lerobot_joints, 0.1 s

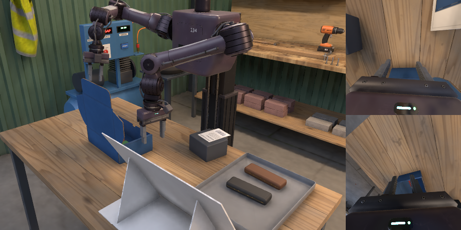R joints 123 64 -115 115 -77 10 66, 476 -273 239, 20 10 -98, -94 29 -16, 35. L joints 104 38 -117 99 -70 8 54, 492 183 119, 0 0 -100, 100 -9 0, 70. Torso joints 743. Base. Camera 1102 981 666, -61 -68 -41, -75 66 1
{"right_j1.pos": 122.9, "right_j2.pos": 64.2, "right_j3.pos": -115.0, "right_j4.pos": 114.6, "right_j5.pos": -76.7, "right_j6.pos": 9.6, "right_j7.pos": 66.2, "right_grip.pos": 32, "left_j1.pos": 104.1, "left_j2.pos": 37.9, "left_j3.pos": -116.8, "left_j4.pos": 98.9, "left_j5.pos": -70.0, "left_j6.pos": 7.9, "left_j7.pos": 54.4, "left_grip.pos": 64, "t1.pos": 743.2, "forward.pos": 0.0, "left.pos": 0.0, "turn_left.pos": 0.0}

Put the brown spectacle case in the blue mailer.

{"right_j1.pos": 122.9, "right_j2.pos": 64.1, "right_j3.pos": -115.0, "right_j4.pos": 114.6, "right_j5.pos": -76.8, "right_j6.pos": 9.6, "right_j7.pos": 66.3, "right_grip.pos": 32, "left_j1.pos": 105.7, "left_j2.pos": 46.1, "left_j3.pos": -118.8, "left_j4.pos": 100.8, "left_j5.pos": -70.6, "left_j6.pos": 7.2, "left_j7.pos": 46.3, "left_grip.pos": 64, "t1.pos": 743.1, "forward.pos": 0.1, "left.pos": 0.1, "turn_left.pos": 0.0}
